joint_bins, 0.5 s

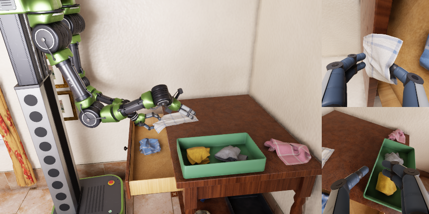R joints 18 12 102 50 -95 45, 651 -270 977, 76 9 -64, 29 -93 21, 30, tips 0 -24 146, 12 23 147, -12 23 147. L joints -30 -11 86 -20 -47 38, 526 67 763, 96 -4 -29, -29 1 -96, 41, tips 0 29 144, 12 -30 146, -12 -29 146. Torso joints 651. Base. Camera 372 -1309 1542, 12 89 -43, 99 -16 -5

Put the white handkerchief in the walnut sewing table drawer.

128 128 128 128 128 128 61 128 128 128 128 128 128 128 128 128 127 124 138 129 122 126 60 128 123 128 128 133 128 128 134 128 128 128 128 128
